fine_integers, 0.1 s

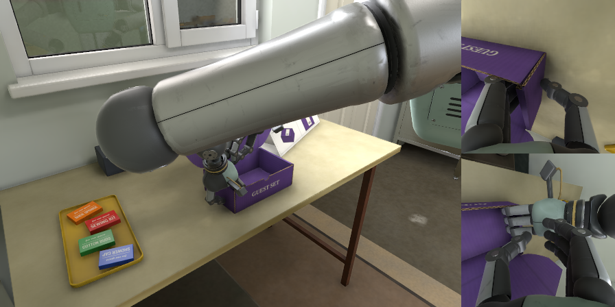R 512 85 164, 10 66 -74, 0 75 66, 20, tips 0 -20 145, 23 16 146, 0 17 146, -23 18 146. L 523 106 35, 16 -37 -92, 22 92 -33, 10, tips 0 12 142, 23 -15 145, 0 -15 146, -23 -16 145. Base. Camera 35 621 544, 59 -66 -46, -75 -66 -2
51160,8501,16362,478,28515,10825,1994,0,-2021,14485,2303,1613,14603,0,1743,14616,-2303,1776,14634,52280,10559,3501,2837,28782,-5293,975,0,1246,14249,2303,-1521,14516,0,-1499,14620,-2303,-1561,14534,0,0,0

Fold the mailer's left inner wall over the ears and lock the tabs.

51155,8552,16273,484,28514,10810,2021,0,-2055,14514,2303,2112,14803,0,1777,14627,-2303,1787,14629,52298,10517,3517,2821,28810,-5198,2790,0,2446,14449,2303,-2621,14616,0,-2199,14620,-2303,-2461,14634,-1,5,2
